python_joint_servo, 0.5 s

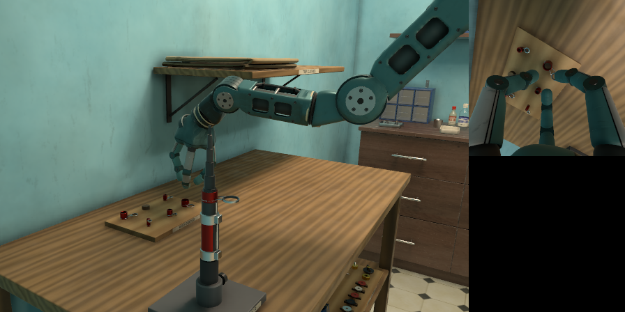R joints -10 33 64 -17 -47 -159, 670 68 84, 21 -2 -98, -97 10 -21, 28, tips 0 -23 153, 19 11 152, -19 11 152. Torso joints 732. Base. Camera 144 834 378, 45 -86 -25, -88 -47 2
arm.servo_j([-0.167, 0.576, 1.110, -0.292, -0.812, -2.769])
arm.gripper.move(0.028)
arm.move_thumb(0.000, -0.023, 0.153)
arm.move_index(0.019, 0.011, 0.152)
arm.move_middle(-0.019, 0.011, 0.152)
torso.move(0.732)
base.move(0.000, 0.000, 0.000)

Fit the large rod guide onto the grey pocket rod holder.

arm.servo_j([-0.158, 0.655, 0.777, -0.396, -0.571, -2.636])
arm.move_index(0.019, 0.010, 0.152)
